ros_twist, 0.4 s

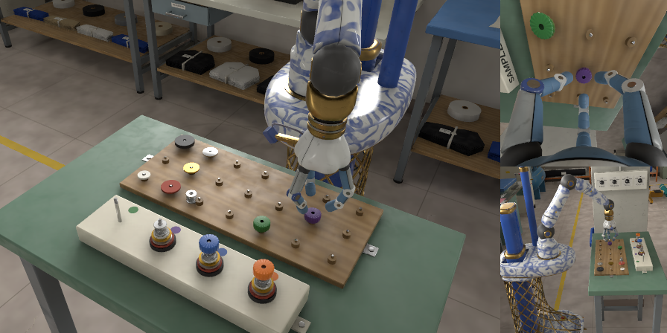R 470 178 947, 0 -1 -100, -93 37 -1, 39, tips 0 -27 147, 24 14 146, -24 14 146. Base. Camera 1065 374 1498, -69 -38 -62, -50 87 2

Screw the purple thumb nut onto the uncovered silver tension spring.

twist: {linear: {x: 0.000, y: 0.000, z: -0.020}, angular: {x: 0.00, y: 0.00, z: 0.00}}
gripper: {position: 0.039}
thumb: {thumb_x: 0.000, thumb_y: 0.000, thumb_z: 0.000}
index: {index_x: 0.000, index_y: 0.000, index_z: 0.000}
middle: {middle_x: 0.000, middle_y: 0.000, middle_z: 0.000}
cmd_vel: {linear: {x: 0.000, y: 0.000}, angular: {z: 0.000}}
